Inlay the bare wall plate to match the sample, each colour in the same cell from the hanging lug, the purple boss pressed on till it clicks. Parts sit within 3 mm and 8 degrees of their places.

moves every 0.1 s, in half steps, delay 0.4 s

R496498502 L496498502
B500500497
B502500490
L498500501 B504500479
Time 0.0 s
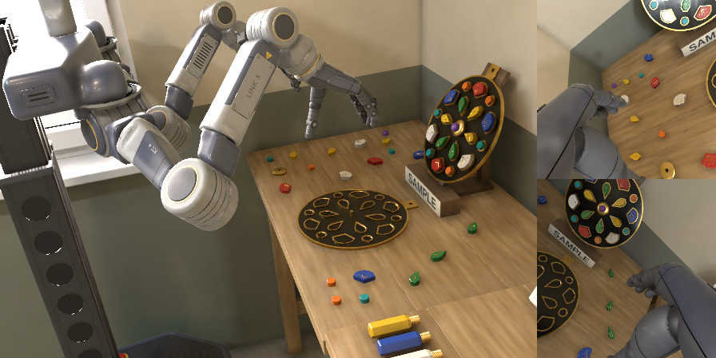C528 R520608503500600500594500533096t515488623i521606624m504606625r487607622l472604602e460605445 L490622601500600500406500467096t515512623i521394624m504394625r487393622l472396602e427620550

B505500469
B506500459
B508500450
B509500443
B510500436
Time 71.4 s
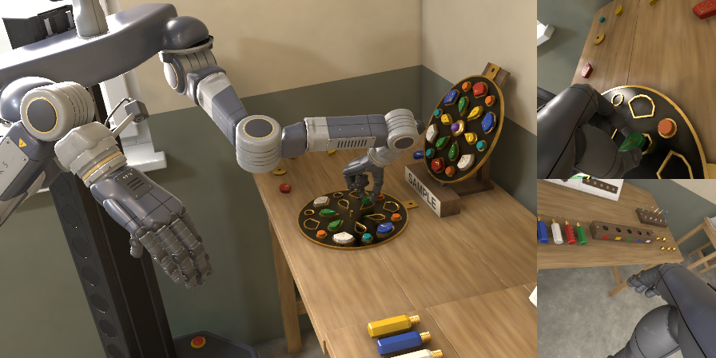C528 R453608408500600500585500447096t515488623i521606624m504606625r487607622l472604602e369605418 L538678554500600500566500425006t515469624i516440625m507455562r490458556l478458551e480620519

L499512503t501487496i502513496
Lt501496499i501504499
L499504503t500501500i500499500
Lt500502500i500498500
Lt500503500i499497500
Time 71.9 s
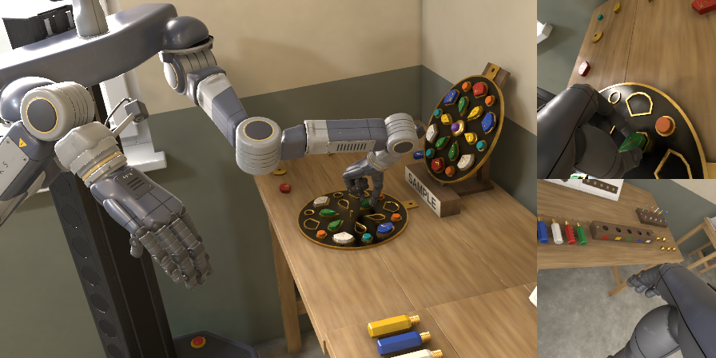C528 R453608408500600500585500447096t515488623i521606624m504606625r487607622l472604602e369605418 L538681554500600500566500425006t515469624i516440625m507455562r490458556l478458551e479621520

Lt500504500i499496500
Lt500504500i500496500
Li500496500
Lt500500499i500496500
L499498503t500499500
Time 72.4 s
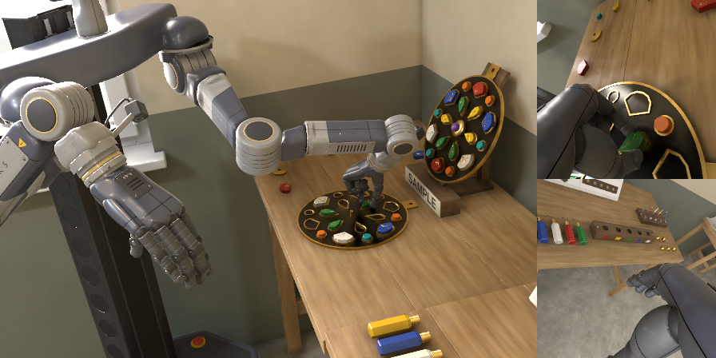C528 R453608408500600500585500447096t515488623i521606624m504606625r487607622l472604602e369605418 L538681554500600500566500425011t515472624i515438625m507455562r490458556l478458551e479622520

L499486503i499497500
L498472505t500501500i500496500m500501503r500501502l500501501
L491466518500496500500t500501500m500501506r500503503l501503503
L482466533501490497500t500502500i500498500m500500507r500502506l501502505e499476489
L471472556503484496500t500501501m500500506e499472489
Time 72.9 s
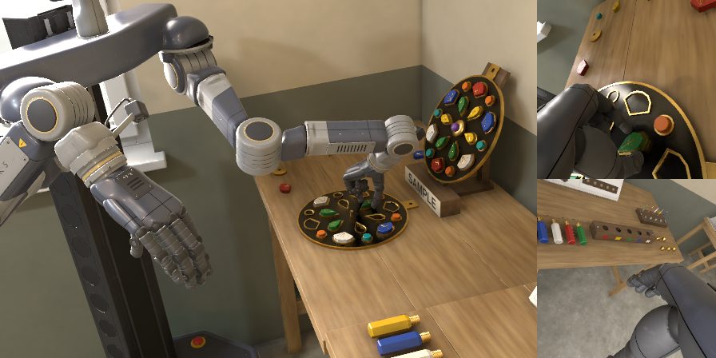C528 R453608408500600500585500447096t515488623i521606624m504606625r487607622l472604602e369605418 L538681554500600500566500425015t515474624i515434625m507455562r490458556l478458551e479622520

L458482575504478498500m500500505r500500503l500500503e501490497
L453492591505472497500m500500502r500500502l500499503e505508506
L448498600506470495500m500500502r500500502e510518513
L447500603506470495500m500500502r500500502l500500502e517516516
L447500603507470497500r500500502e524516522
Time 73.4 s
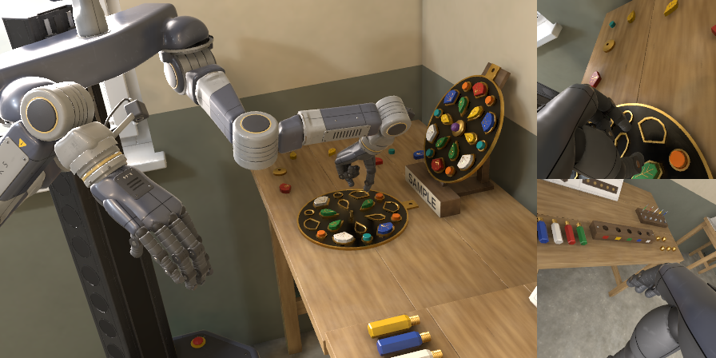C528 R453608408500600500585500447096t515488623i521606624m504606625r487607622l472604602e369605418 L533673564502600501573500431018t515476624i515430625m507456570r490460562l479461555e479617518

L447500603508470498500r500500502l500500501e532518529
L446500601508470498500l501500501e537518536
L446500601505470497500m499501501e542516542
L447500603508470498500e546514551
L447502603508470498500e548514559
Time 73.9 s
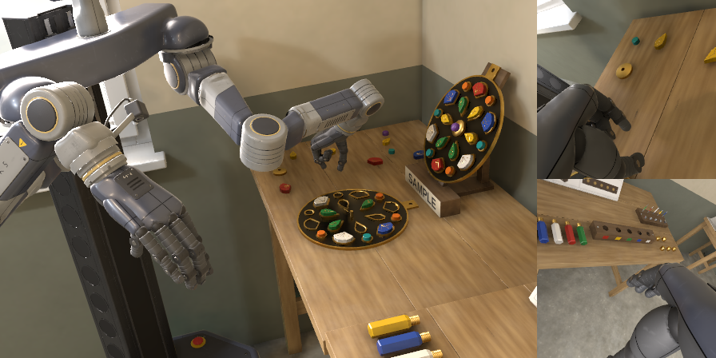C528 R453608408500600500585500447096t515488623i521606624m504606625r487607622l472604602e369605418 L519672591505600508589500454017t515476625i515430625m507456573r490460565l478461558e482620521

L448504600508470498500e549514565
L452508589506472499500e542516564
L460514574506478499500e533514560
L472518553504484500500
L483516535503490501500
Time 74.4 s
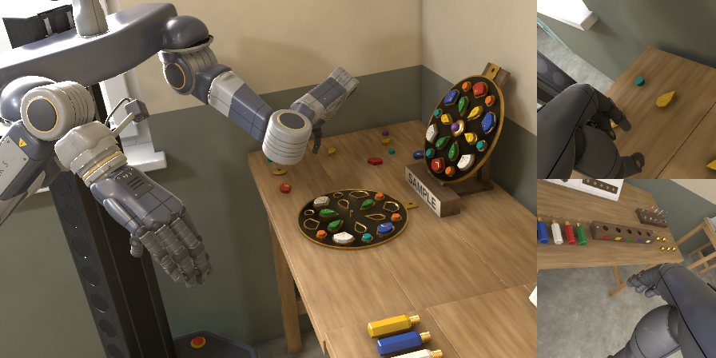C528 R453608408500600500585500447096t515488623i521606624m504606625r487607622l472604602e369605418 L504673619503599515598500482017t515476625i515430625m506457574r490460566l479461559e494624534

L491508518502496499500
hold
L498500501
hold
hold
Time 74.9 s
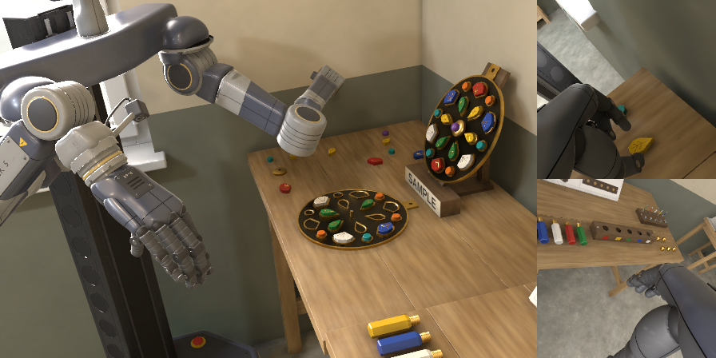C528 R453608408500600500585500447096t515488623i521606624m504606625r487607622l472604602e369605418 L496677635500598519600500498017t515476625i515430625m506457574r490460566l479461559e502628549

hold
L500500500
L499500498
hold
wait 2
L499518503
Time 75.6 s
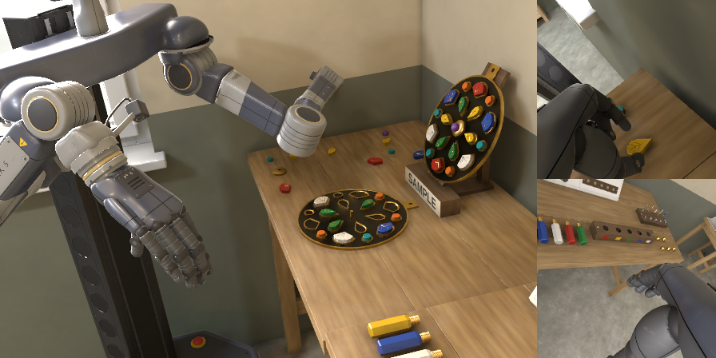C528 R453608408500600500585500447096t515488623i521606624m504606625r487607622l472604602e369605418 L496677635501598520600500498017t515476625i515430625m506457574r490460566l479461559e502628549

L499536503t500495500i500503501
L496532502t500494500
L498520501i500504500
Lt499495500i500507500
Lt499495500i500507500
Li500506500
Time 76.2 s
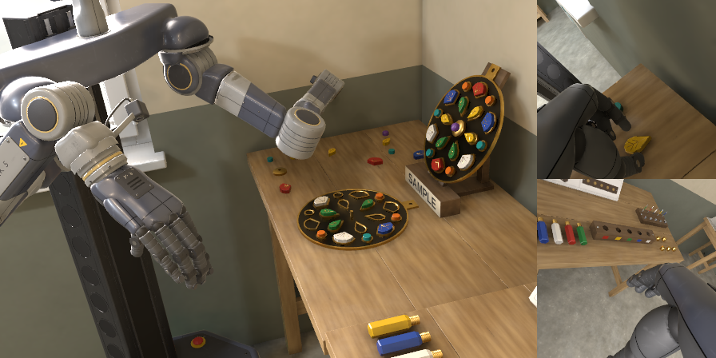C528 R453608408500600500585500447096t515488623i521606624m504606625r487607622l472604602e369605418 L496681635500598520600500498016t515475625i515431625m506457574r490460566l479461559e501630549

Lt500494499i501505499
L498502501t500494498i501507498
L498492501t501487496i502513496m500500497r500499498l500500498
L497482499t502481493i503518493r500500497
L503470492500510500500i503518493m501500497l500500497e497488479
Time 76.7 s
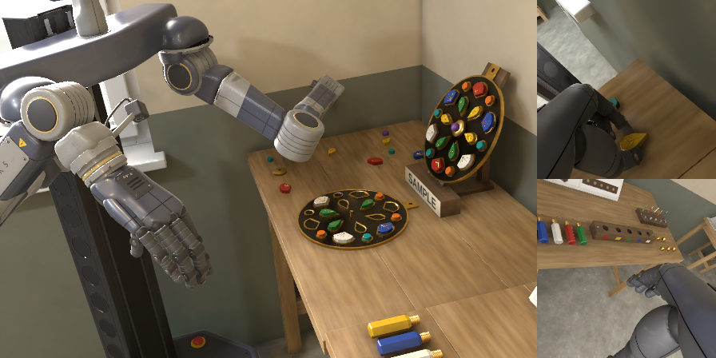C528 R453608408500600500585500447096t515488623i521606624m504606625r487607622l472604602e369605418 L496683635501598520600500498007t515469625i515437626m506457574r490460566l479461559e501631549

L507464481500524500500i503519493m501500497r500500497e483488459
L511466464500540500500m500500497r500500497l501500498e459498438
L516472450501554502500m500500497r500500497l501499498e438504421
L519482442501566502500m500500497r500500497l501499498e417510413
L519488438500572500500e400512419
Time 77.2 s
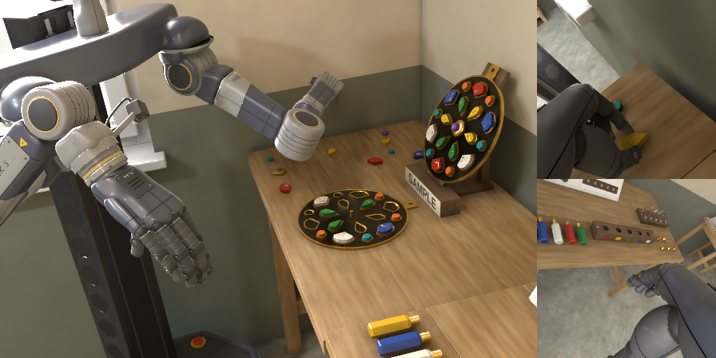C528 R453608408500600500585500447096t515488623i521606624m504606625r487607622l472604602e369605418 L497678633502598520600500493004t515467624i516439626m506457571r490460563l479460557e499629545

L521494437500574500500m500500497r500499497l500500498e391514430
L521498437500574500500e387512445
L523500436498574501500m500500497l500500498e389512458
L524500438498574501500e393510471
L524500438500574500500m500499498r499499499l500499499e396508481
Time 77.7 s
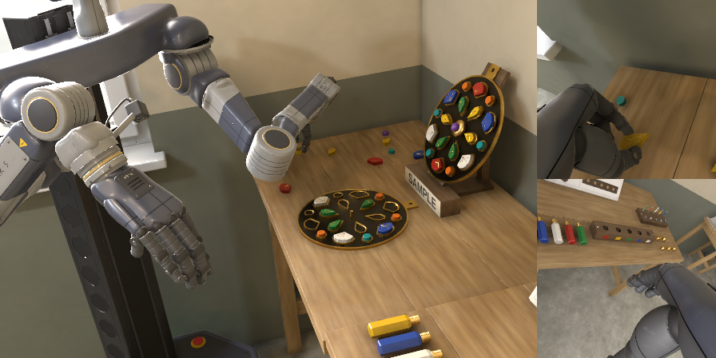C528 R453608408500600500585500447096t515488623i521606624m504606625r487607622l472604602e369605418 L502673620511598517583500445004t515467624i516439626m507457567r491460559l479460554e482631527

L524500438500574500500
L524500438498574501500
L525500437497574499500m500499499r500498499l500499499
L526500439499574498500
L526500439500574500500
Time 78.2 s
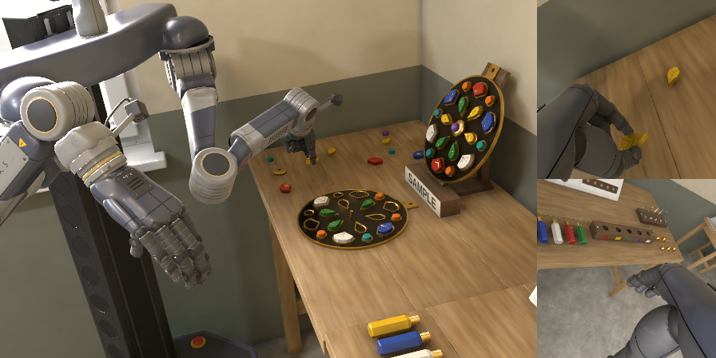C528 R453608408500600500585500447096t515488623i521606624m504606625r487607622l472604602e369605418 L508672601519598506526500403004t515467624i516439626m507456564r491459557l479459552e451634516

L525500437500574500500
L525500437500576500500
L525500437498576501500
L526500439498574501500
L523506445497566499500
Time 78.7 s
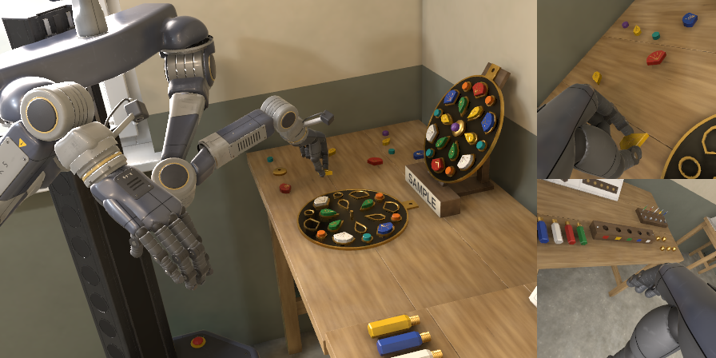C528 R453608408500600500585500447096t515488623i521606624m504606625r487607622l472604602e369605418 L516672581517598490450500413005t515467624i516439626m507455562r490457556l478458551e430640521

L520512453497556499500
L513514467498540501500
L508516480500524500500
L505520491500512500500
L500520500
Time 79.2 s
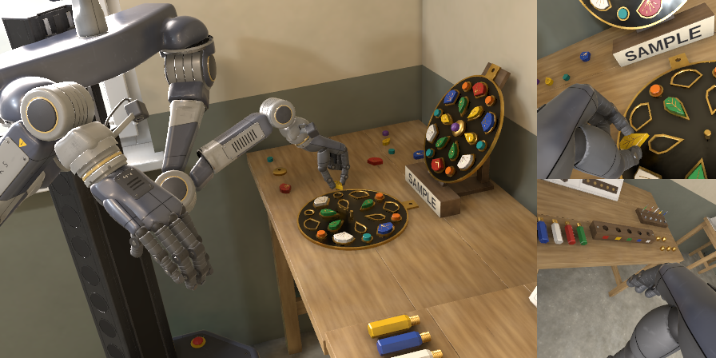C528 R453608408500600500585500447096t515488623i521606624m504606625r487607622l472604602e369605418 L522673565508598482409500459005t515467624i516439626m507455562r490457556l478458551e430650530

hold
L499502503
hold
hold
L499508503
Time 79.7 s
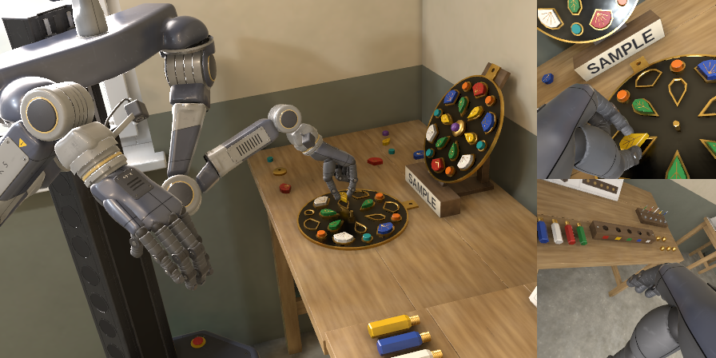C528 R453608408500600500585500447096t515488623i521606624m504606625r487607622l472604602e369605418 L524678559504598481402500480005t515467624i516439626m507455562r490457556l478458551e431654535

L498514501
L498514501
L499510503t502487496i502514495
L499508503t501495499i501505499
Lt500501500i500499500
Lt500502500i500497500
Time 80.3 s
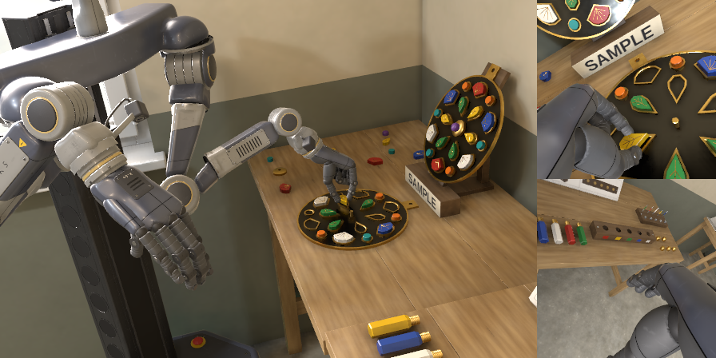C528 R453608408500600500585500447096t515488623i521606624m504606625r487607622l472604602e369605418 L524680559504598481402500479005t515467624i516439626m507455562r490457556l478458551e430654535

Lt500503500i500496500
Lt500504500i500496500
Lt499506500i499494500m500501505r500502504l500502504
Lt499506500i499494500m500501506l500501503
Lt499506500i499496500r500502507l501502506
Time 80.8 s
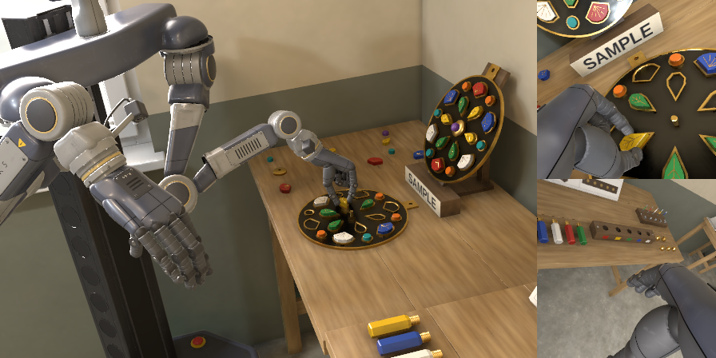C528 R453608408500600500585500447096t515488623i521606624m504606625r487607622l472604602e369605418 L524681559504598481402500479008t516469625i516438626m507455562r490457556l478458551e429654536

L499500503t499505500r500500504l500500503
L501488502m500500502r500500502l500500503
L498474505t500508500i500494500r500500502l500500502
L485466514502490499500t500505500i500494500m499500502
L468464526504478500500i500496500m499500502r500500502e479482483
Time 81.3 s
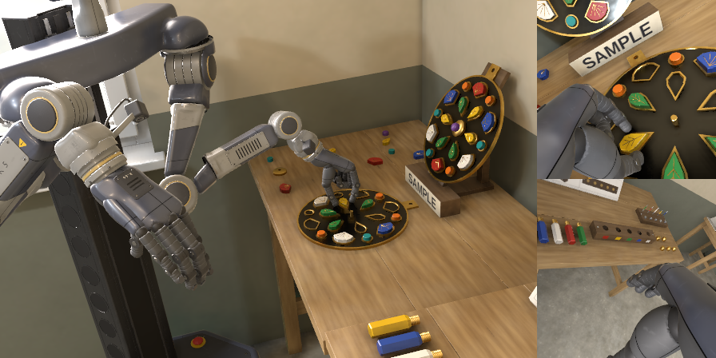C528 R453608408500600500585500447096t515488623i521606624m504606625r487607622l472604602e369605418 L524681559504598481402500479016t515474624i515431625m507456568r490459560l478459554e429654536

L445472542508464503500m500500505r500500502l500500501
L426482558510452506500m500500502
L411492569512442507500t500499500m500500502l500501501
L405500574513436509500m500500501r500501501
L413508568511442510500e452430470
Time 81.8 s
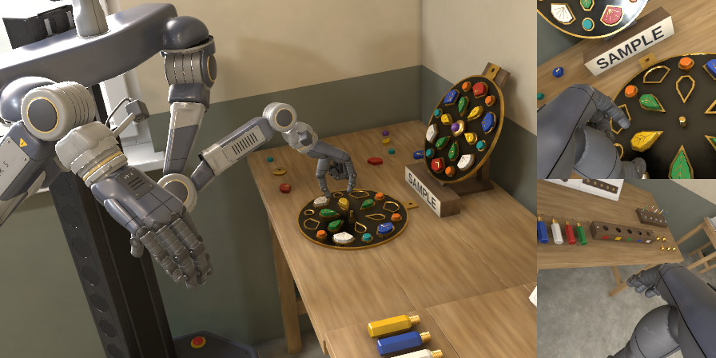C528 R453608408500600500585500447096t515488623i521606624m504606625r487607622l472604602e369605418 L521675562505598483404500471026t515482624i515425625m506456570r490459564l478460558e428652533

L426516559510450511500e474448479
L446520546509464509500l501500500
L465518530505476506500
L483512515502488504500
hold
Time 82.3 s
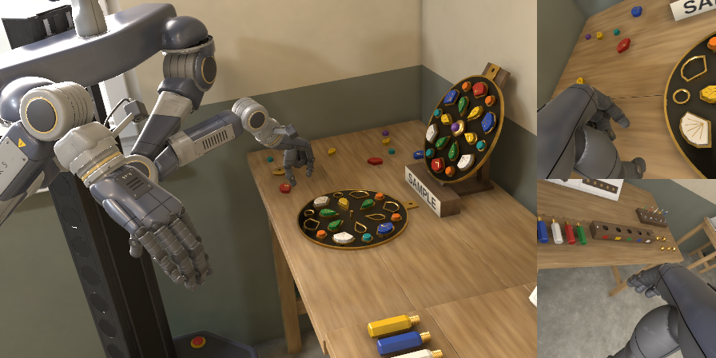C528 R453608408500600500585500447096t515488623i521606624m504606625r487607622l472604602e369605418 L496674581504600497435500424025t515481624i515425625m506456574r490460566l478461559e410632523

hold
hold
L501520502
L502536504t500496500i500505500
L500530504
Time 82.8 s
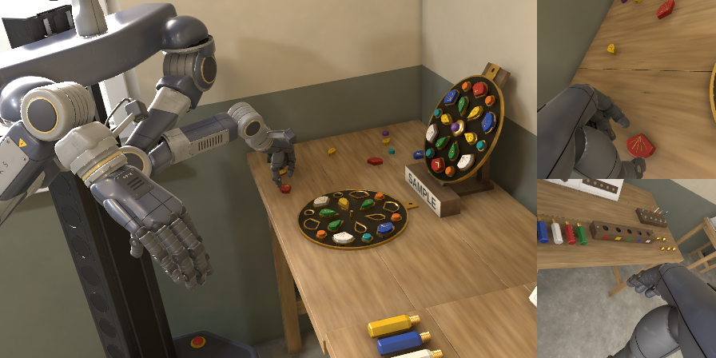C528 R453608408500600500585500447096t515488623i521606624m504606625r487607622l472604602e369605418 L489677586500600500447500415025t515481624i515425625m506456574r490460566l479461559e409629522

L501518502t500496500i500506500
L499510503t500496500i500506500
Li500506500
Lt500496500i500506500
Lt500501500i500507500
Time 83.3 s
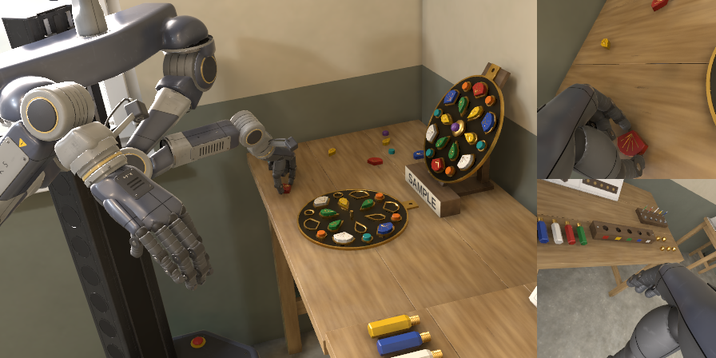C528 R453608408500600500585500447096t515488623i521606624m504606625r487607622l472604602e369605418 L490682586500600500447500415020t515478624i515429626m506456574r490460566l479461559e409630522

L498502501t501496499i501506498
L498492501t501489497i502512496m500500498r500500498l500500498
L499482498t502481495i503517494m500500497r500500497
L505470487500502500500t501481495l501500497
L510466469m500500497r500500497
L514468447500504500500m500500497r500500497l501499498e485470492
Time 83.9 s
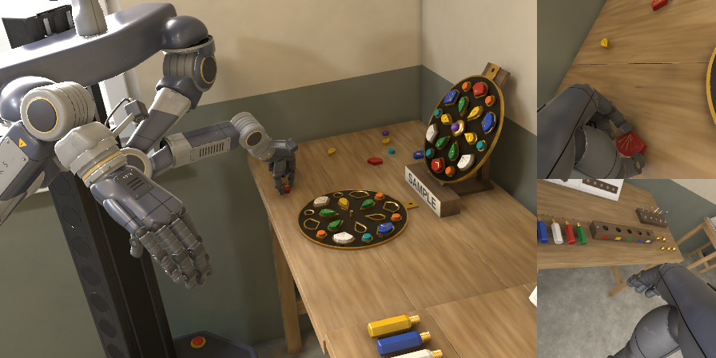C528 R453608408500600500585500447096t515488623i521606624m504606625r487607622l472604602e369605418 L490683586500600500447500415016t515477624i515434626m506456574r490460566l479461559e409630523

L520472426m500500497l500500498e482470495
L527480412498506501500m500500497r500500497l500500498
L530488401498508501500
L531496399499506498500m500500497r500500497l500499498
L530500401499506498500
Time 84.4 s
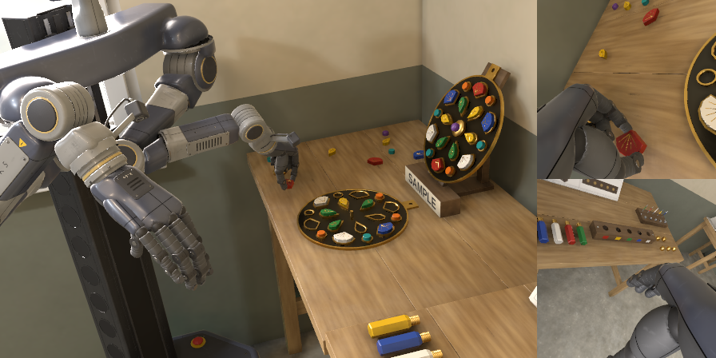C528 R453608408500600500585500447096t515488623i521606624m504606625r487607622l472604602e369605418 L492675577500600501445500416014t515475624i515435625m507456569r490460562l479460556e408625520

L525506413500506500500m500500497r499499498l500499498
L520510426498506501500
L517514448
L511518468m500499498r500499499l500499499e511502495
L504518485e504502498
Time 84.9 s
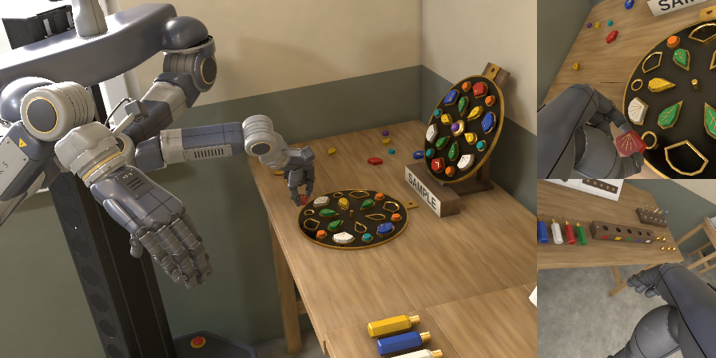C528 R453608408500600500585500447096t515488623i521606624m504606625r487607622l472604602e369605418 L501673549500600501440501420014t515475624i515435625m507456565r491460558l479460553e406620519

L499518498e501504502
L499510503r500498499
L499502503500502500500
L499500503
hold
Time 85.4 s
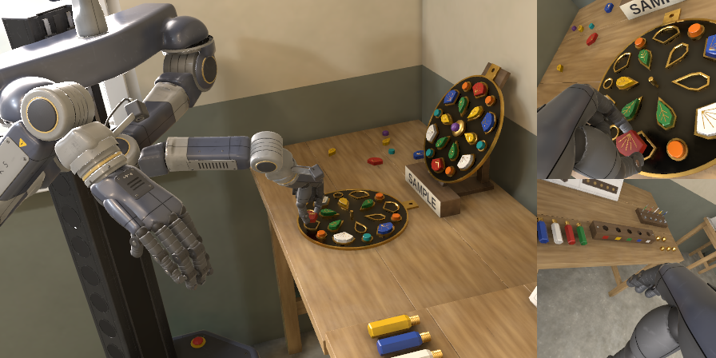C528 R453608408500600500585500447096t515488623i521606624m504606625r487607622l472604602e369605418 L504677538500600500439500421015t515475624i515435625m507455562r490459557l478459551e408621518

hold
L500504504
L500510504500502500500
L499512503
L500510500t501487497i501512497
L501508502t500496499i500504499
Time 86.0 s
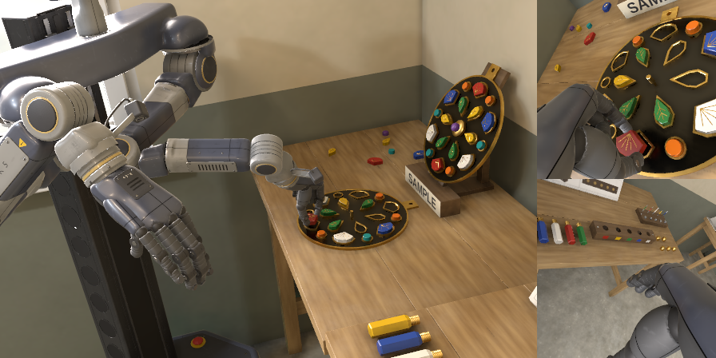C528 R453608408500600500585500447096t515488623i521606624m504606625r487607622l472604602e369605418 L504678538500600500438500421015t515475624i515435625m507455562r490457556l478458551e408622519

L499504503t500501500i500499500
Lt500502500i500498500
Lt500503500i500496500
Lt500504500i500496500
Li500496500
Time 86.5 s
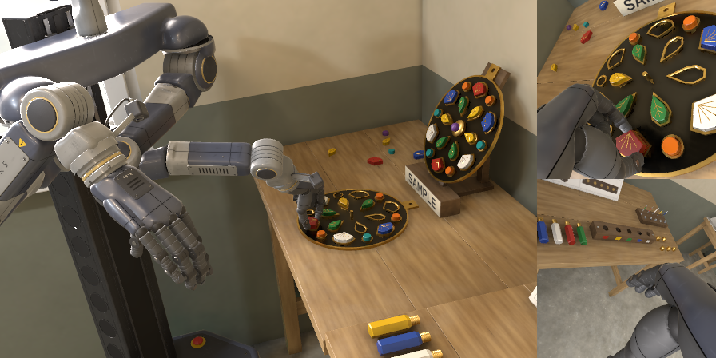C528 R453608408500600500585500447096t515488623i521606624m504606625r487607622l472604602e369605418 L504681538500600500437500422015t515475624i515435625m507455562r490457556l478458551e408623519

Lt500501500
Li500497500m500501502r500501502l500501501
L499498503m500501507r500500504l500501503
L499486503m500501509r500501504l500501503
L500472504t500496500i500504500m499500510r500502508l501502508
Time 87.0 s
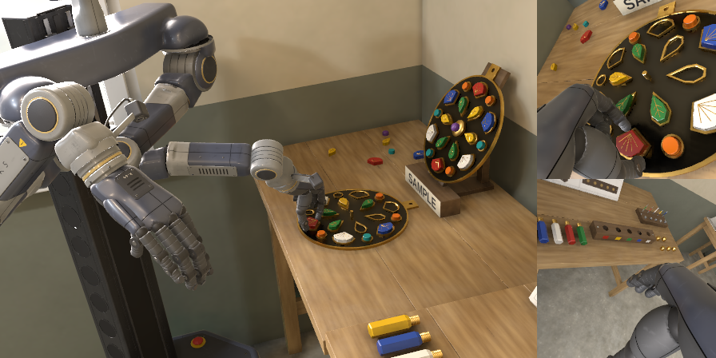C528 R453608408500600500585500447096t515488623i521606624m504606625r487607622l472604602e369605418 L504681539500600500438500422023t515480624i515429625m507455562r490457556l478458551e408624519

L496466520500496500500
L488466541500488500500t500496500
L483474566500480500500t500497500i500504500m500500501l500500501e501486493
L479484590500474500500t500499500i500501500e506490490
L472494609500468500500t500496499i500505499e517498490
